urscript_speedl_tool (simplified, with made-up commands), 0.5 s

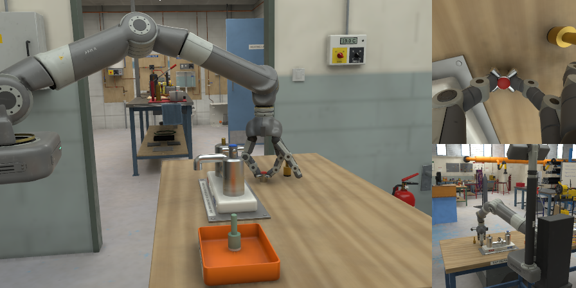R 144 313 1166, 0 100 0, 99 0 -16, 17, tips 0 -22 175, 30 103 173, 0 18 178, -30 106 171. Camera 349, 0 19 98, 100 3 0

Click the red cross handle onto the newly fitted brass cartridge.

speedl(in_tool([-0.024, -0.038, -0.154, -0.01, 0.00, 0.20]), a=5)
rq_move(252)
set_thumb([0.000, 0.000, 0.000])
set_index([0.000, 0.000, 0.000])
set_middle([0.000, -0.001, -0.002])
set_ring([0.000, -0.015, 0.008])
